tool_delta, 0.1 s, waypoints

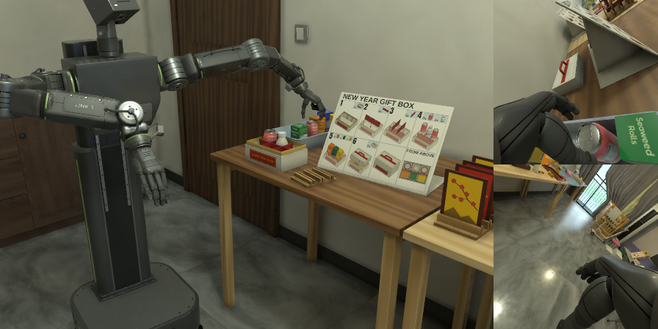R -234 461 1049, 0 100 0, 57 0 -82, 81, tips 13 -10 103, 18 89 104, 3 90 105, -11 90 102, -24 88 86. L 267 496 1905, 0 100 0, -94 0 33, 61, tips 12 -2 105, 20 -76 106, 5 -76 106, -9 -34 56, -18 -33 50. Base. Camera 1386, -1 35 94, 100 2 0

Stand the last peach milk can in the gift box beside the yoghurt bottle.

R499500500500500500500 L500501535500500499498t500499500i500501500m500503500r500500499l500500500 B500500500
